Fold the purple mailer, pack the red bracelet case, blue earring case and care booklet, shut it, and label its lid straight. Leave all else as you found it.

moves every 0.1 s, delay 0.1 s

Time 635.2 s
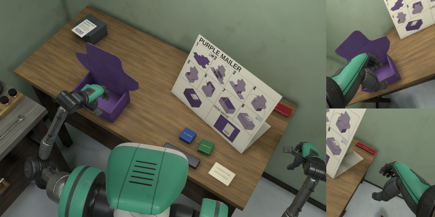C557 R616794386482597517555495583066t515506625i521587626m504587625r487588622l473588610e590821321 L436789442507599513454514412050t515486624i521420625m504420625r487420622l473418609e380811383

hold
hold
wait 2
Ri500501500 L500500500
Rt500495501i500506501m500504501r500492499l499500500
R500500500t500489500i501512500m501510501r501468487l502480500
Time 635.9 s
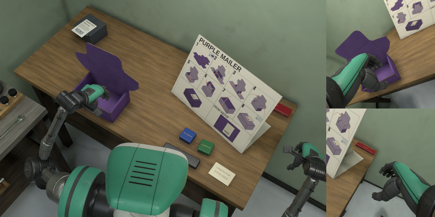C557 R616794386482597517555495583066t515506625i521588626m504587625r487588622l473588610e590821320 L436789441507599513454514412050t515486624i521420625m504420625r487420622l473418609e380811383

Rt500485498i502512499m502515500r502457467l506456485
Rt500487498i502511498m502514499r502465454l506455459
Rr502485464l502476454
Rl500498471
Rl500503489
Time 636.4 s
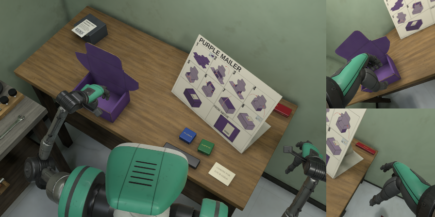C557 R616794386482597517555495583096t515488623i524605624m506605625r490540575l479536572e590821320 L436789441507599513454514412050t515486624i521420625m504420625r487420622l473418609e380811383

Rr500501495l501501496
Rl500500497
hold
hold
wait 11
Re506496489
